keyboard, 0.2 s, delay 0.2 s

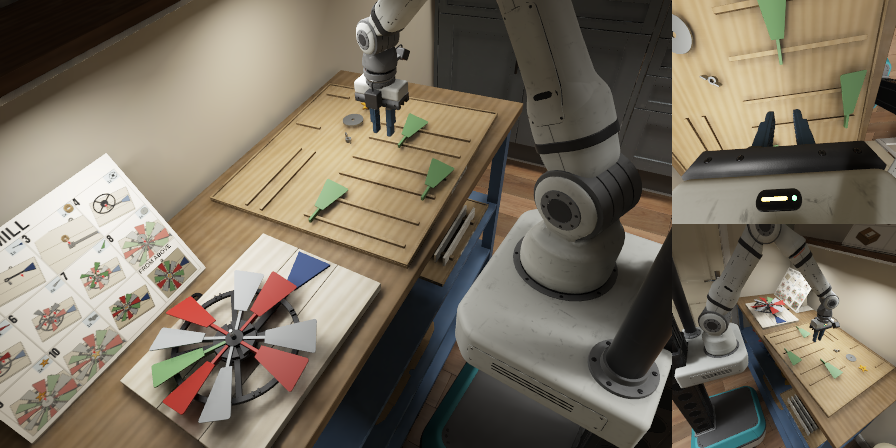R 29 630 942, -1 100 -1, 83 0 -55, 26. Base. Camera 744, -9 70 71, 99 13 0

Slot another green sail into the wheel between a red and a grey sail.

> d16 f23 w25 q1
